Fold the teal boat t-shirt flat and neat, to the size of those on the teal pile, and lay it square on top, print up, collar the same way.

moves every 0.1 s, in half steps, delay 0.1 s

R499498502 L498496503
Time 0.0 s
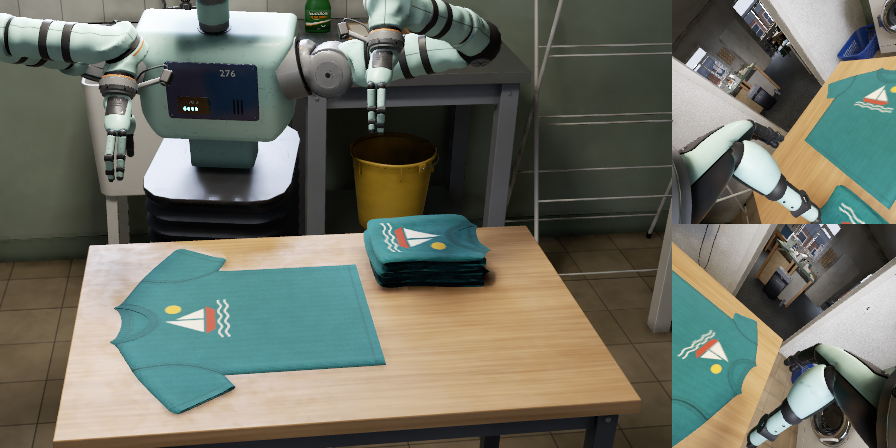C526 R414663641500600500496500400081t513490603i518589604m503590605e341618679 L523644653500600500504500600081t513510603i518411604m503410605e574630723

R498490503e502488504 L500488504
R497472505498500499500e502460515 L499474506498500499500e497466512
R499456506e504440521 L498458508e495442520
R499452506e507440520 L499452509e494430522
R498458503e507446516 L500456504e494430522
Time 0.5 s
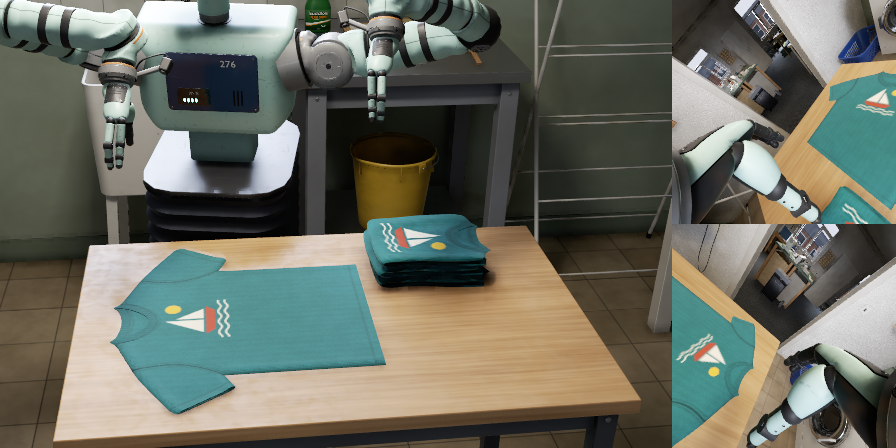C526 R414656641500600499496499400081t513490603i518589604m503590605e342610683 L523637653500600499504501600081t513510603i518411604m503410605e573623725

R498472499e507454511 L498470499e493434519
R498490496502500501500e506474506 L498488496e496460511
Re502492501 L499498497502500501500
hold
hold
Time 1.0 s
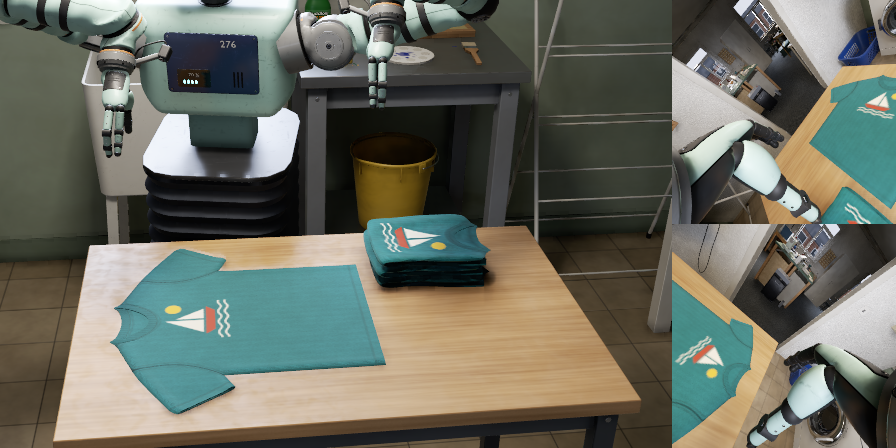C526 R414652641500600500496500400081t513490603i518589604m503590605e343600685 L523633653500600500504500600081t513510603i518411604m503410605e572610729

hold
hold
R500498504501500498500
R509502505505502491500
R520508505511506481500e504508493 L498498503
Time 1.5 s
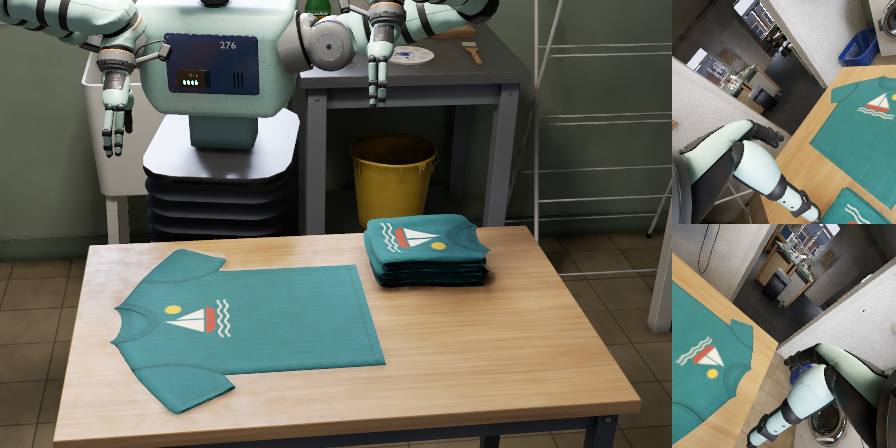C526 R415652641501600501496501400081t513490603i518589604m503590605e343600685 L523633653500600500504500600081t513510603i518411604m503410605e572610729

R532514509517510471500e504508493
R545516515525516461500e504516489
R559516519533522452500e506526482
R570510519542528441500e507532481
R579502517553536431500e507536481
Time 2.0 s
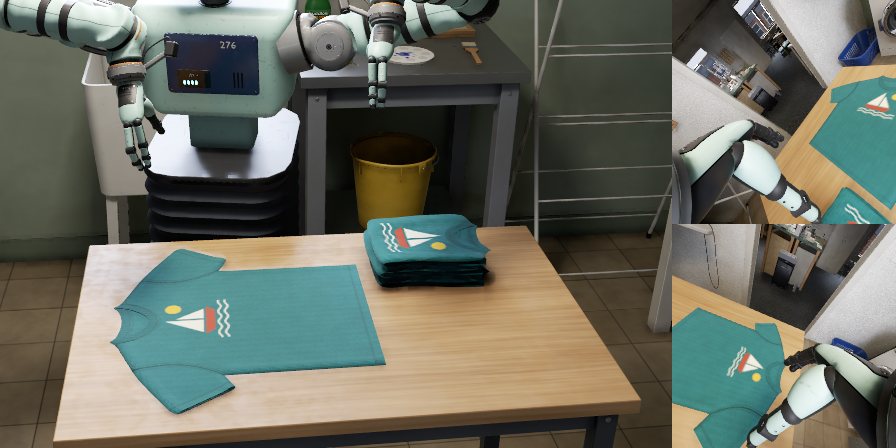C526 R429657645537590522486528405081t513490603i518589604m503590605e345604682 L523633653500600500504500600081t513510603i518411604m503410605e572610729

R586488512562546423500e505544480
R589468499572556417500e505546480
R581452481584564413500e507548481
R569442455596572408500e507558481
R548438426609580407500e506564482
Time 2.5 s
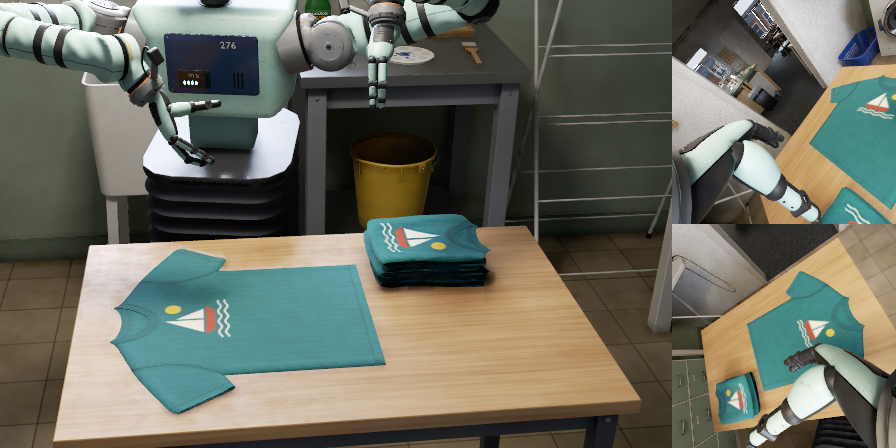C526 R455647643596516523495590457081t513490603i518589604m503590605e347614677 L523633653500600500504500600081t513510603i518411604m503410605e572610729

R520444396619584406500e506568485
R489462370625586404500e507570488
R460486341628590402500
R438508312627598396500
R420532301623604392500
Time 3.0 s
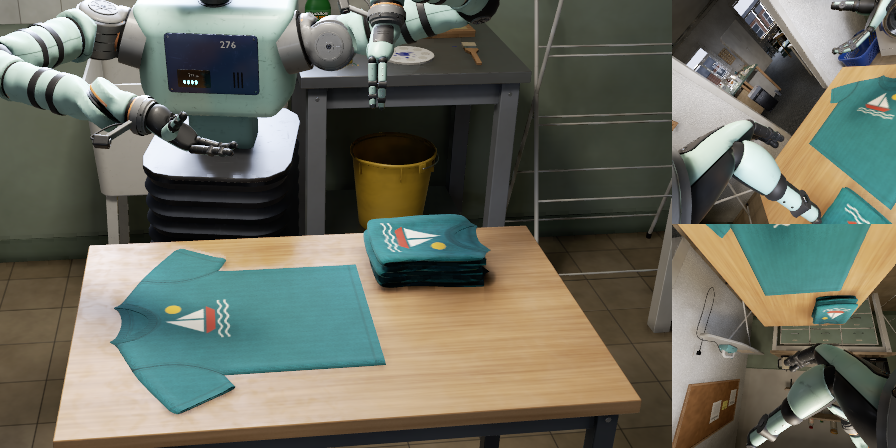C526 R453636603556466425576556532081t513490603i518589604m503590605e350631672 L523633653500600500504500600081t513510603i518411604m503410605e572610729

R414554332612602390500e571540475
R431558396600590390500e565536481
R463558457591574394500e557536487
R481566493585566404500e551536493
R476584509579562422500e544536496
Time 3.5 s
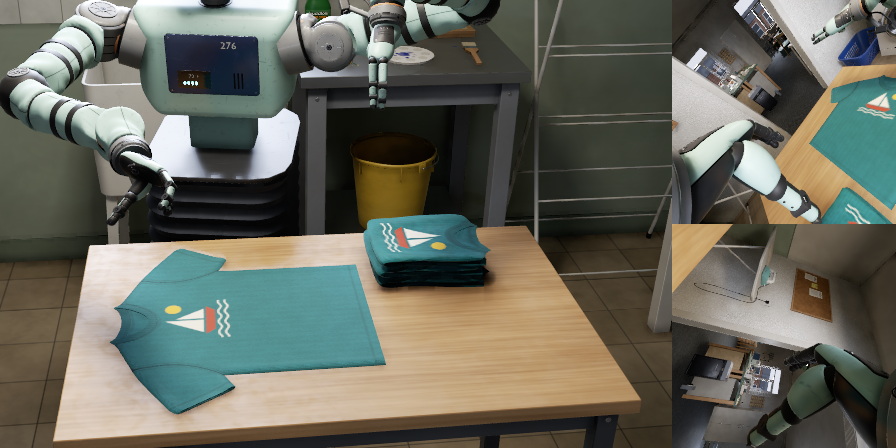C526 R435654571483549415581458460081t513490603i518589604m503590605e366642667 L523633653500600500503500600081t513510603i518411604m503410605e572611729

R465600519576558438500
R464604530573552452500
R470596538567544465500
R480580542558534474500
R489562542546526478500
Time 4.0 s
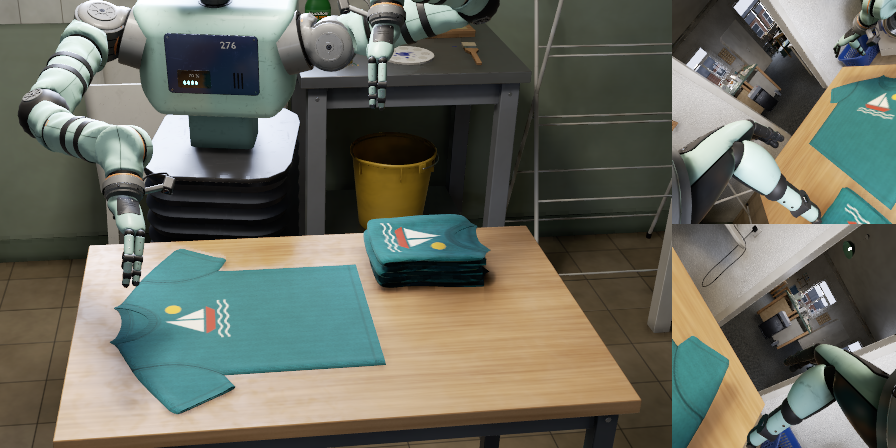C526 R427683580491597475528479406081t513490603i518589604m503590605e374651667 L523633653500600500504500600081t513510603i518411604m503410605e572610729

R495544536534520485500
R498526527524512491500
R496510514512506495500
R497500505
hold
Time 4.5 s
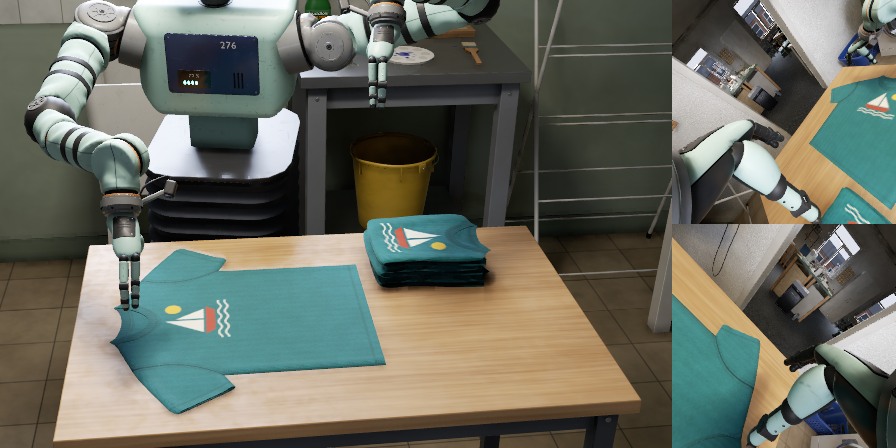C526 R427693587500600500513500401081t513490603i518589604m503590605e376655668 L523633653500600500504500600081t513510603i518411604m503410605e572610729

hold
R498496503
Rt500501500i500499500m500498500 L499498502t500499500i500501500m500502500
R498502503t500504501i500498501 L498522485498498499500t500496501i500503501
R499508502t500501500i500498501m500499500 L494550464498494499500t500499500m500501500
R499512502t500501500m500498500 L493562454500492500500t500498501m500502500
R498512503501500498500t500501501i500497501 L494564452500490500500t500497501i500503501
R498512503m500497500 L494564455497490501500t500495501i500501500m500501500
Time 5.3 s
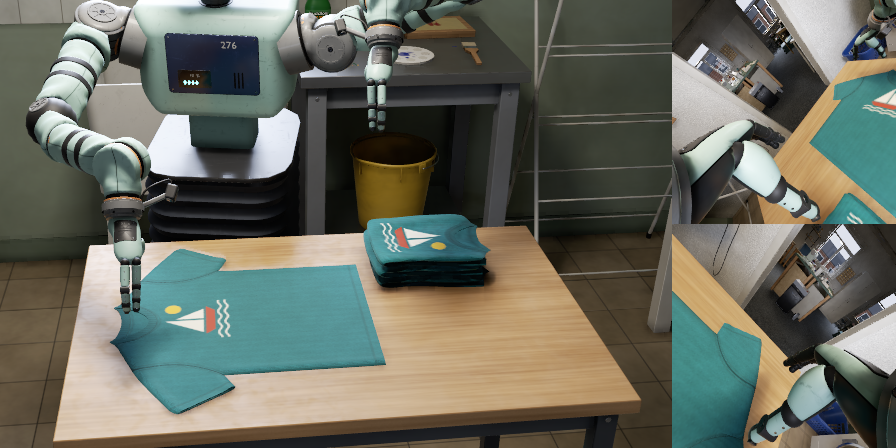C526 R427695587500600500514500401081t513492604i518587605m503588605e376656668 L522642646500600500500500600081t513508604i518414605m503412605e566598729

R499512502t500503501i500499500 L496562456497492501500t500490502i500505501m500502500
R501512503t500504501i500501500m500499500 L496560456497494501500t500498500i500502500m500504500
R501510503t500510502i500497501m500498501 L494560459497494501500t500494501i500504501e464492439
R500510504t500502500i500500499m500497500 L493558461497494501500t500503499i500499499m500501500e477512440
R498512503t500502499i500499499m500495500 L495556462497494501500t500499499i500503499m500505500e484524441
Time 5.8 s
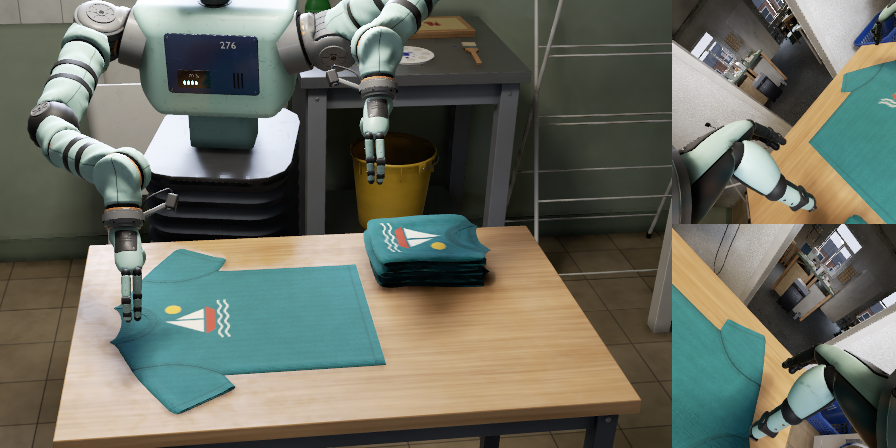C526 R427699587500600500514500401075t513496605i518583606m503585605e377658669 L521661633500600500492500600072t513501605i518418606m504416605e553588716

R499512502t500499499i500500499 L496556463497496501500i500502499m500505500e487530443
R499510502t500501500i500502499m500497500 L495554465497496501500t500497500i500504500m500505500e488534446
R500512504t500501500i500503498m500498500 L496552467497496501500m500501500e482532448
R500512504t500502500m500497500 L495552469497496501500t500487501i500509501m500504500e474526450
R498510503t500506501m500498500 L497550470t500497500i500503500e472524453
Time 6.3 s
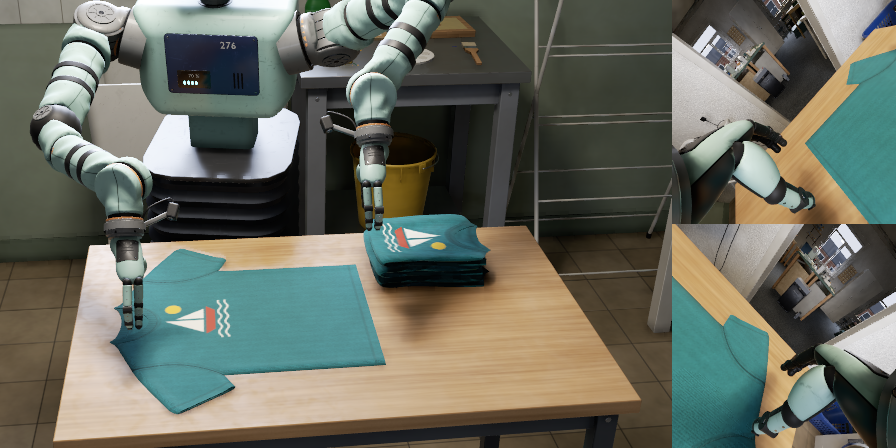C526 R427704587500600500514500401068t513499605i517579607m504580605e378660669 L520677622500600500488500599065t513499605i518422605m504421605e549595701

R498512503t499500500i500507498m500499500 L496548472t500494500i500504500e481534458
R500512504t500502500i500502498m500498500 L496546475t500504499i500498499m500501500e495548465
R501512503t500501499i500496498m500496500 L498544476t500500499i500501500m500502500e509560473
R501510503 L500530484t500489499i500508500m500506500e509548482
R500510504t500503500i500501500m500498500 L500512496t499500500i500501500m500501500
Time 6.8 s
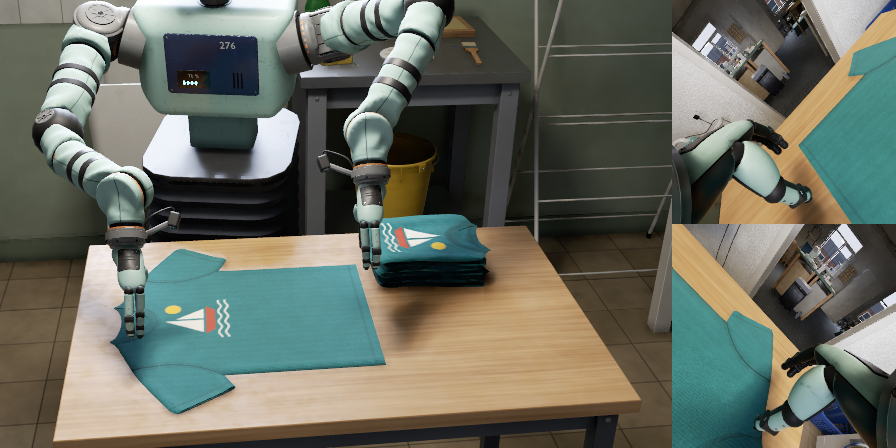C526 R428708587500600500514500401063t513502605i517580606m504577605e379661670 L520691614500600500487500599056t513495605i518426605m504425605e547606692

R498506503t500515500i500495501m500495500 Lt500501500m500501500
Rt500501500i501498500m499500500 Li500497500
Rm500501500
Rm500502500 Lt500501500
Rt500496500
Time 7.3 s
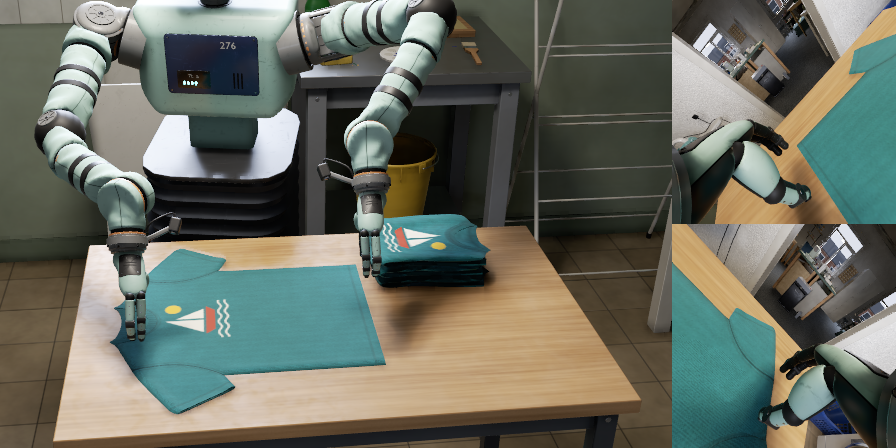C526 R428710587500600500514500401053t513508605i518574606m503574605e379662670 L520693613500600499486501599053t513493605i518428606m504427605e547608691

hold
L498494503
R496492507 L497492505
hold
hold
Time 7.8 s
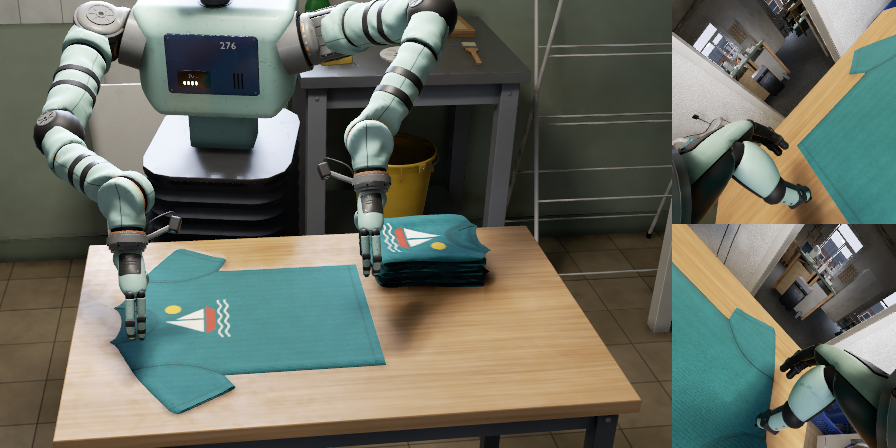C526 R428709588500600500514500401058t513504605i518575605m503574605e379662670 L520693613500600499486501599053t513494605i518428606m504427605e548608691

hold
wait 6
L501494503
L511488502498500499500
L532474501493500496500
L558458500490502494500e520482528
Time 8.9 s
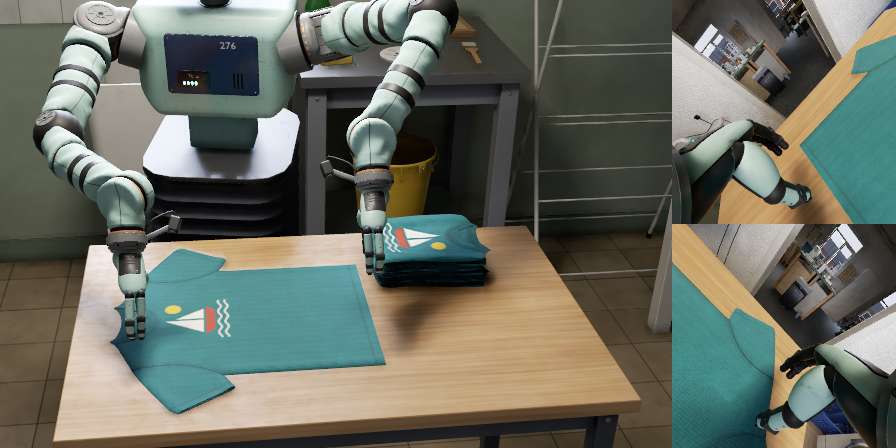C526 R428709588500600500514500401058t513504605i518575605m503574605e379662670 L522691613501600498487502599053t513494605i518428606m504427605e548608692

L581446504487502495500e527474541
L600440513482504494500e537478555
L610440523480504495500e547486570
L612448534479506497500e552498580
L605464546478508501500e556516587
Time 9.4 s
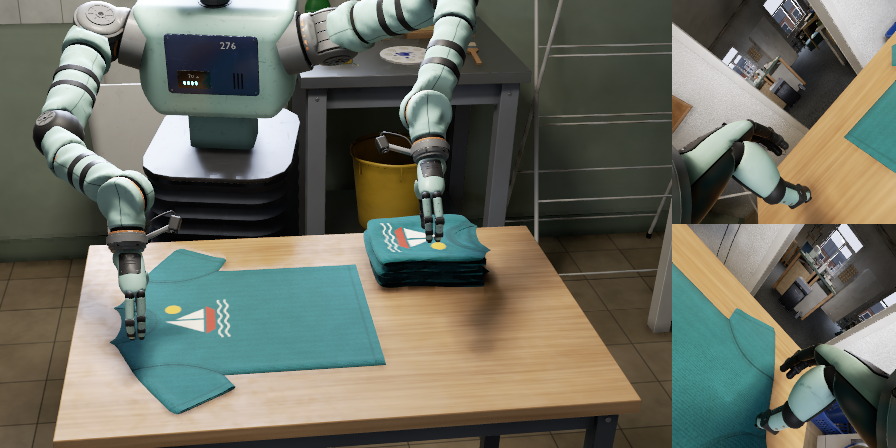C526 R428709588500600500514500401058t513504605i518575605m503574605e379662670 L548677615505598482490519598053t513494605i518428606m504427605e559603707

L586488556480510507500e556538589
L560516556479508516500e553564583
L537540548486490536500e548590568
L517558534502462559500e536610545
L495572516518452567500e523622516
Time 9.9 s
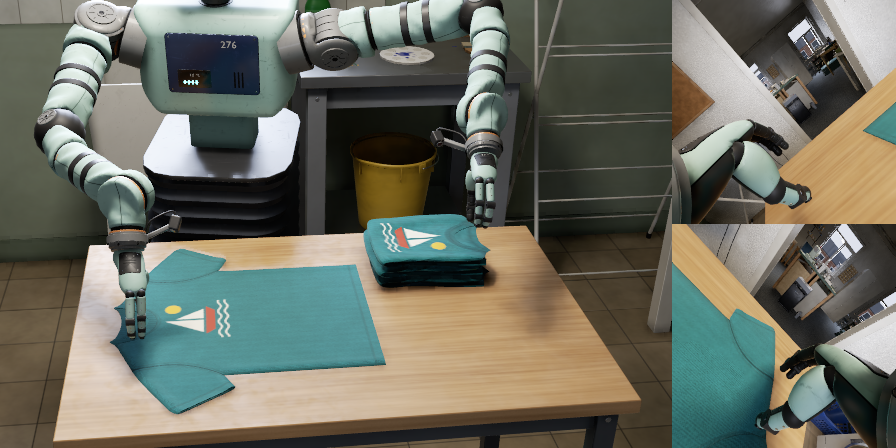C526 R428709588500600500514500401058t513504605i518575605m503574605e379662670 L566681628485593465482532593053t513494605i518428606m504427605e575618732

L480576498526464543500e506622490
L468572476523486512500e494618459
L453564458521502492500e480612437
L434552447519510483500e467596418
L414536442517516480500e456576409
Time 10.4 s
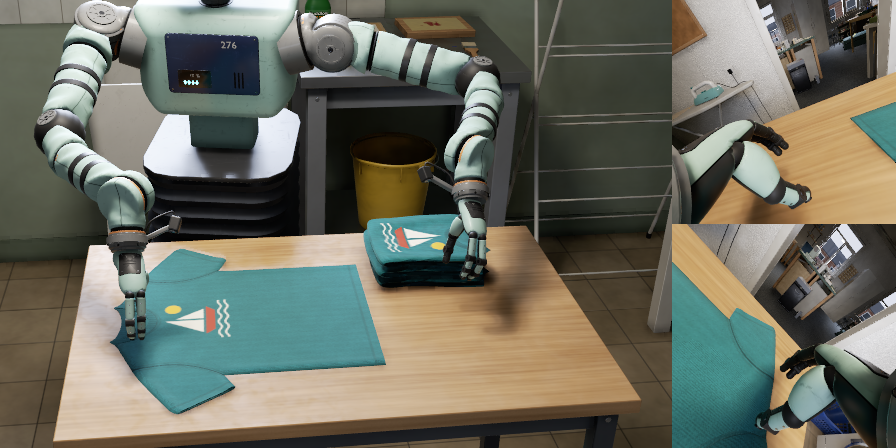C526 R428709588500600500514500401058t513504605i518575605m503574605e379662670 L557702622471594482459505591053t513494605i518428606m504427605e576650727

L402520442515520479500e448562404
R498496503 L400504445513520478500e442544405
L401492451509520477500e443528412
L411482458506518478500e446516423
L424478467504516481500
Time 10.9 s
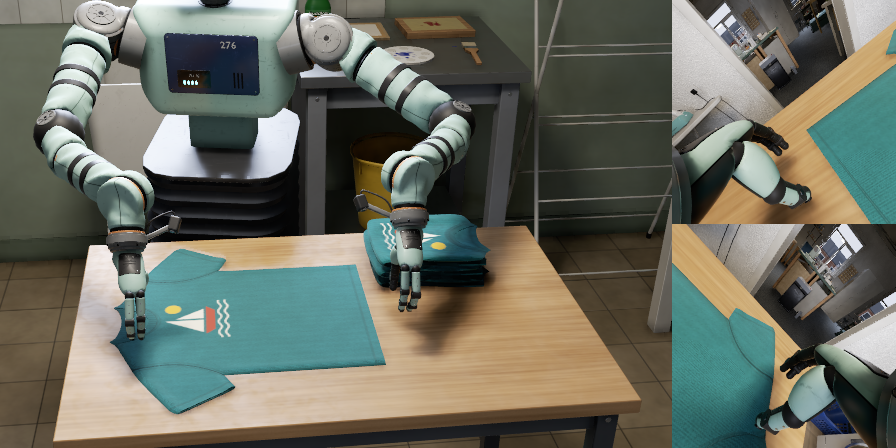C526 R428710588500600500514500401058t513504605i518575605m503574605e379662670 L531706607489599498477500597053t513494605i518428606m504427605e562665702

L442478477502514485500
L460482485500510488500
L480488495
L493494500
L497496501500500500500
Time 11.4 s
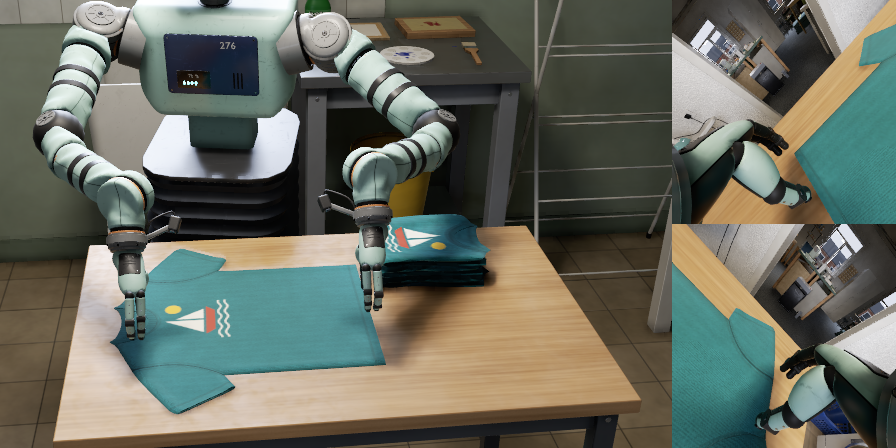C526 R428709588500600500514500401058t513504605i518575605m503574605e379662670 L520702601500600500486500599053t513494605i518428606m504427605e553665690

L499496502
hold
R498500503t500501500i500499500 L498504503
R498510503t500505500i499496500m500498500 L498522503
R501520503t500502500i500498500 L498540503t500499500
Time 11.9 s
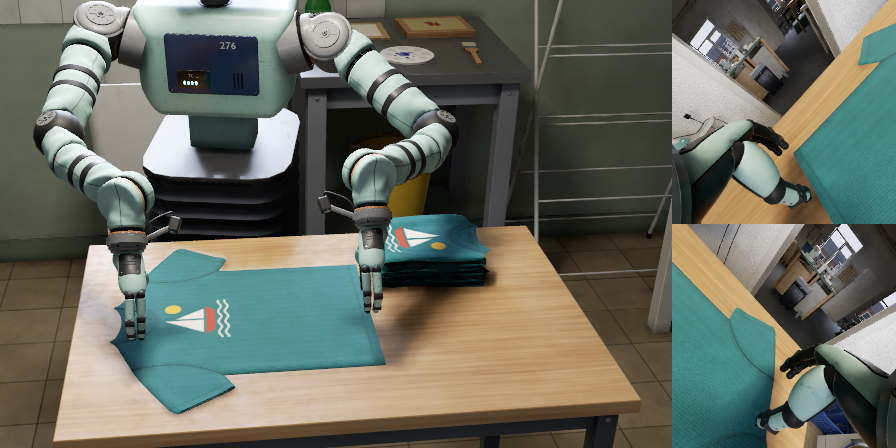C526 R428710588500600500514500401058t513504605i518574605m503574605e379662670 L520704601500600500486500599053t513494605i518428606m504427605e553666690

R501524503t500506500i500496500m500497500 L499544502t500495500i500502500m500502500
R500522504t500499500i500499500m500499500 L499540502t500498500
R498520503t500503500i500497500m500499500 L498534503t500495500i500503500m500502500
R498518503t500499500i500499500 L498528503t500501500i500499500
R500514504t500503500i500497500m500498500 L498524503i500501500m500501500
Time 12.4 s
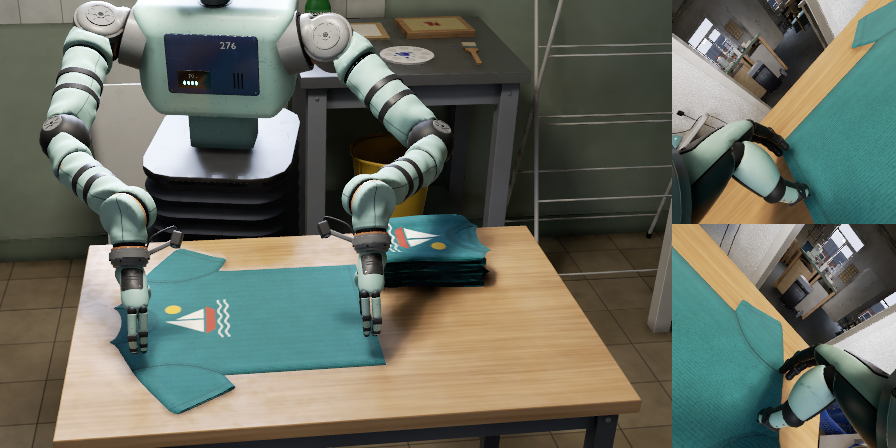C526 R428717588500600500514500401051t513508605i518570605m503572605e381664671 L520716601500600500486500599048t513490605i518430606m504429605e551671692

R500512504t500499500i500499500m500499500 L499520502t500501500
R498510503t500503500i500497500m500499500 L499514502i500501500
R498508503t499500500i500501500m500499500 L498510503
R498508503 L496508502
R498506503t500499500 L497506501
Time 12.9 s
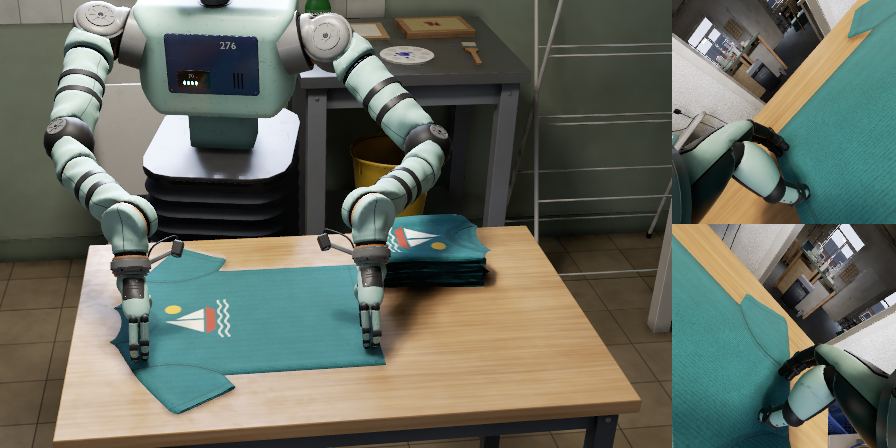C526 R428721588500600500514500401047t513510605i518568605m503571605e383666672 L520721602500600500486500599048t513491605i518430606m504430605e550673692

R498504503 L499502502
R498502503 L498502503
hold
L499502502
Rm500499500
Lt500501500
Lt500499500
Rt501509499i500494500m500497500 Lt500490499i500506499m500503500
Rt501518497i500488499m500494499 Lt501482497i500511498m500506499
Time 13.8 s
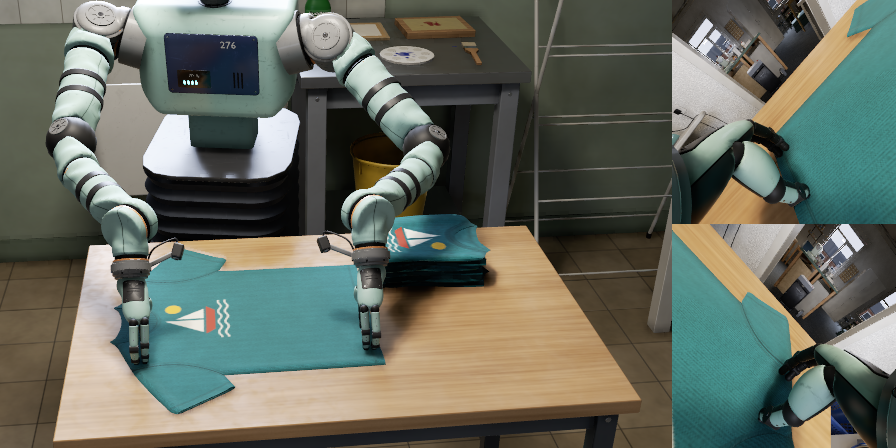C526 R428722588500600500514500401048t513509605i518569605m503570605e383666672 L520722601500600500486500599048t513491605i518430606m504430605e549674692

Rt502523496i499485498m500492499 Lt501477496i500515498m500508499
Rt501519496i499486498m500491499 Lt501482496i500512498m500509499
R499500502t500508499i500492499m500493500 Lt500492499i500507500
Rt500501500i500497500m500496500 Lt500500501i500503500
Rt499494502i500502501m500500501 Lt500506502i500498501m500500501
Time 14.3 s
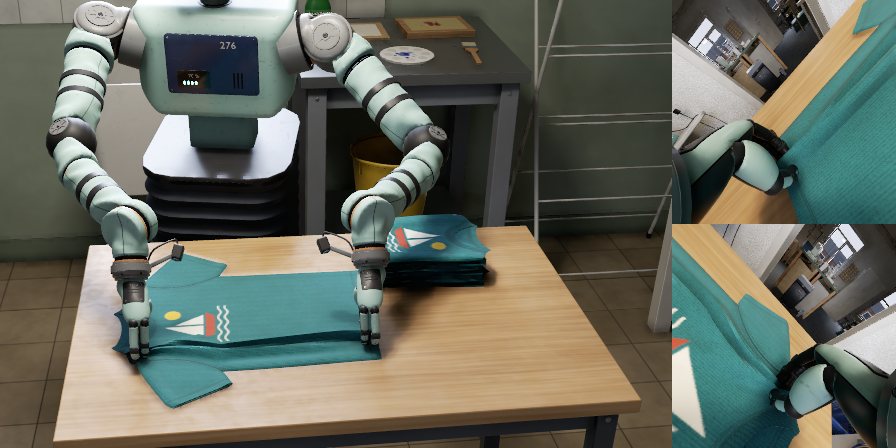C526 R428723588500600500514500401013t514531602i517554604m504559604e384666672 L520722601500600500486500599013t514469601i518445604m504441603e549674692

Rt499488502i500507501m500504501 Lt499512502i500494501m500497501
Rt499485502i500509501m500505501 Lt499515502i500491501m500495501
Rt499487502i501510501m500505501 Lt499513502i500491501m500495501
Rt500489501i501508501m500504501 Lt500511501i500492501
Rt500492501i501506501 Lt500508501m500497501
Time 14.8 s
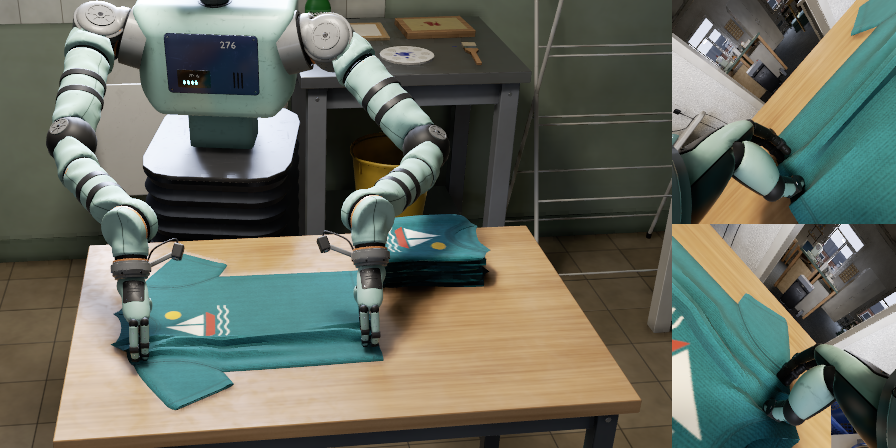C526 R428722588500600500514500401033t513517604i518562605m504563605e384666672 L520722602500600500486500599033t513483604i518438605m504437604e549674692

Ri500505500 Li500496501
Rt500502500i500501500m500501500 Lt500500501i500499500
Rt500511498i500494499m500497499 Lt500488499i500506500m500502500
Rt501521496i499488498m500494499 Lt501477495i500513498m500506499
Rt502529492i499482496m500490498 Lt503468489i500520495m500510497
